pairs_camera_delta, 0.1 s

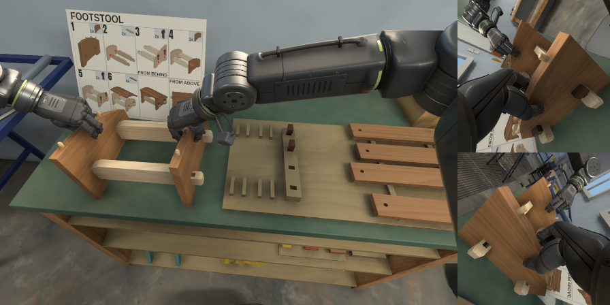R -91 -33 510, -2 41 91, -100 -8 2, 13, tips 13 24 104, 20 49 106, 5 48 106, -9 36 47, -18 35 43. L -328 -47 536, 10 40 91, -99 -5 13, 13, tips 13 -25 104, 21 -51 105, 6 -51 105, -8 -36 47, -18 -35 43. Base. Head -4 51. Camera 1273, 0 -62 -79

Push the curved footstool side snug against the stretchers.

R: position x=-9 y=-2 z=+1 rotation rx=-0.1 ry=+0.3 rz=-0.2 grip=-13 thumb thumb_x=+1 thumb_y=+21 thumb_z=-7 index index_x=-1 index_y=-8 index_z=-3 middle middle_x=+0 middle_y=-12 middle_z=-6 ring ring_x=+0 ring_y=-1 ring_z=+0 little little_x=+0 little_y=+0 little_z=+0 | L: position x=-1 y=+2 z=+3 rotation rx=-0.2 ry=-0.1 rz=+0.1 grip=-12 thumb thumb_x=+3 thumb_y=-17 thumb_z=-5 index index_x=-3 index_y=+10 index_z=-4 middle middle_x=-1 middle_y=+10 middle_z=-4 ring ring_x=+0 ring_y=+0 ring_z=+0 little little_x=+0 little_y=+0 little_z=+0 | base forward=+0 left=+0 turn_left=+0.0
